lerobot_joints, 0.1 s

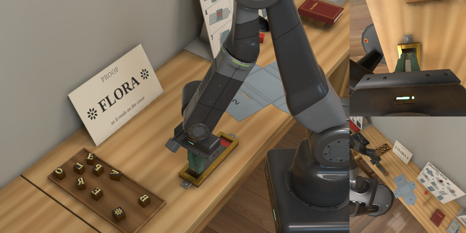R joints 2 35 122 0 22 -53, 358 -77 864, 0 0 -100, 78 -63 0, 13. Torso joints 479. Camera 412 769 1830, 0 -73 -68, -100 1 -1
{"j1.pos": 2.2, "j2.pos": 35.4, "j3.pos": 122.2, "j4.pos": -0.2, "j5.pos": 22.4, "j6.pos": -53.1, "grip.pos": 12, "t1.pos": 479.0}

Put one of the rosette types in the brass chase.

{"j1.pos": 2.4, "j2.pos": 34.9, "j3.pos": 122.0, "j4.pos": -0.2, "j5.pos": 23.0, "j6.pos": -53.3, "grip.pos": 31, "t1.pos": 479.0}
